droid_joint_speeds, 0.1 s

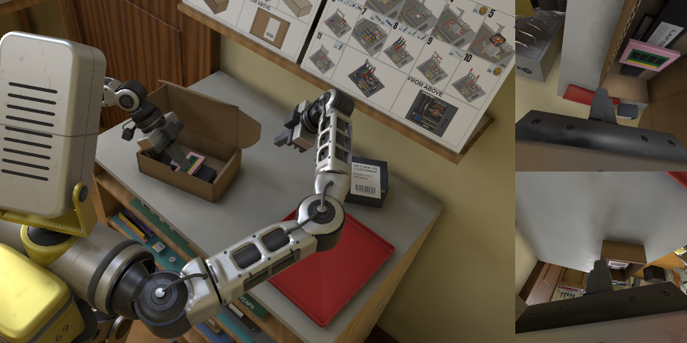R joints 101 35 -90 57 -54 84 -89, 577 -164 159, 3 58 -82, -92 -31 -25, 0. L joints 102 42 -97 110 113 -50 157, 419 15 109, 6 -64 -76, 100 8 1, 0. Torso joints 295. Base. Camera -213 -483 929, 63 29 -72, 49 -87 7

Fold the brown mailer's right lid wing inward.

[-0.06, -0.74, 0.03, -1.06, -0.05, 0.12, -0.33, 1.00, -0.19, 0.04, -0.09, 0.01, -0.14, 0.14, -0.09, 1.00, -0.001, 0.000, 0.000, 0.00]
